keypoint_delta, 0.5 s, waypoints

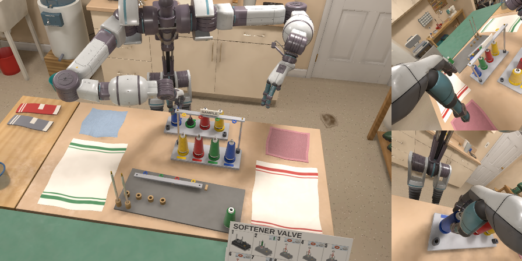R -95 1248 1461, 0 100 2, 49 -1 87, 32, tips 22 32 153, 34 85 155, 9 85 154. L 369 1037 1316, 0 100 0, 54 0 84, 119, tips 22 14 152, 34 -129 154, 9 -130 155. Base. Camera 1372, 1 69 72, 100 -1 0

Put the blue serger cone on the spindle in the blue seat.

R500489499499500497503499505t500499500i500501500m500501500 L482516458489501484509501515t500486501i500512501m500512500 B500500500
